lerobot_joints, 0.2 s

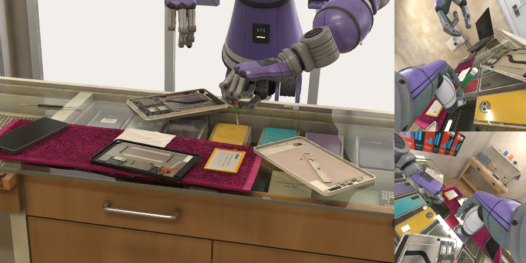R joints 143 32 -106 78 95 -59 28, 643 -107 180, 1 0 -100, 94 34 1, 21, tips 15 29 124, 23 65 125, 6 66 125, -10 40 66. L joints 124 20 -121 51 3 37 96, 698 14 52, 20 -40 -90, -39 81 -45, 2, tips 17 -34 106, 19 -56 108, 7 -45 65, -10 -42 58. Torso joints 421. Camera 1964 187 538, -90 -18 -39, -20 98 2
{"right_j1.pos": 142.5, "right_j2.pos": 32.1, "right_j3.pos": -105.6, "right_j4.pos": 78.0, "right_j5.pos": 94.8, "right_j6.pos": -59.4, "right_j7.pos": 27.7, "right_grip.pos": 22, "right_thumb_x.pos": 15.2, "right_thumb_y.pos": 29.2, "right_thumb_z.pos": 123.9, "right_index_x.pos": 23.3, "right_index_y.pos": 65.0, "right_index_z.pos": 125.3, "right_middle_x.pos": 6.4, "right_middle_y.pos": 65.6, "right_middle_z.pos": 124.9, "right_ring_x.pos": -9.8, "right_ring_y.pos": 40.3, "right_ring_z.pos": 65.5, "left_j1.pos": 123.9, "left_j2.pos": 20.3, "left_j3.pos": -121.1, "left_j4.pos": 51.1, "left_j5.pos": 2.7, "left_j6.pos": 36.6, "left_j7.pos": 95.9, "left_grip.pos": 2, "left_thumb_x.pos": 17.5, "left_thumb_y.pos": -34.0, "left_thumb_z.pos": 106.4, "left_index_x.pos": 18.8, "left_index_y.pos": -56.3, "left_index_z.pos": 107.9, "left_middle_x.pos": 6.6, "left_middle_y.pos": -45.0, "left_middle_z.pos": 64.8, "left_ring_x.pos": -9.9, "left_ring_y.pos": -42.1, "left_ring_z.pos": 57.6, "t1.pos": 421.1}

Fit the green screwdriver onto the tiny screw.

{"right_j1.pos": 142.2, "right_j2.pos": 29.8, "right_j3.pos": -105.1, "right_j4.pos": 76.8, "right_j5.pos": 94.3, "right_j6.pos": -59.6, "right_j7.pos": 29.0, "right_grip.pos": 21, "right_thumb_x.pos": 15.2, "right_thumb_y.pos": 32.2, "right_thumb_z.pos": 123.9, "right_index_x.pos": 23.3, "right_index_y.pos": 64.0, "right_index_z.pos": 125.3, "right_middle_x.pos": 6.3, "right_middle_y.pos": 63.6, "right_middle_z.pos": 124.9, "right_ring_x.pos": -9.9, "right_ring_y.pos": 40.6, "right_ring_z.pos": 65.7, "left_j1.pos": 124.4, "left_j2.pos": 22.2, "left_j3.pos": -121.1, "left_j4.pos": 54.4, "left_j5.pos": 5.7, "left_j6.pos": 33.3, "left_j7.pos": 101.9, "left_grip.pos": 0, "left_thumb_x.pos": 17.8, "left_thumb_y.pos": -37.1, "left_thumb_z.pos": 105.1, "left_index_x.pos": 19.5, "left_index_y.pos": -52.3, "left_index_z.pos": 105.8, "left_middle_x.pos": 6.6, "left_middle_y.pos": -45.0, "left_middle_z.pos": 64.9, "left_ring_x.pos": -9.9, "left_ring_y.pos": -42.1, "left_ring_z.pos": 57.7, "t1.pos": 421.1}
